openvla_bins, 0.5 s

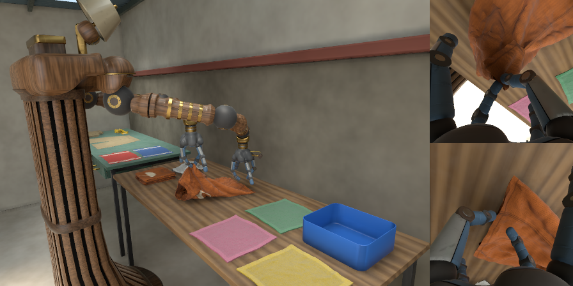R 169 204 1696, 3 98 22, -97 8 -21, 37, tips 0 -28 179, 146 0 157, 0 28 179, -145 0 158. L -118 115 1519, 4 98 22, 79 -16 59, 0, tips 0 10 176, 116 0 177, 0 -10 175, -115 0 177. Base. Camera 649, -4 -98 -22

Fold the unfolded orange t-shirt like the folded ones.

128 133 132 126 71 114 48 128 128 128 128 128 128 128 128 128 128 128 128 128 128 128 128 128 128 0 128 128 128 128 128 128 128 128 128 128 128 128 128 128 128
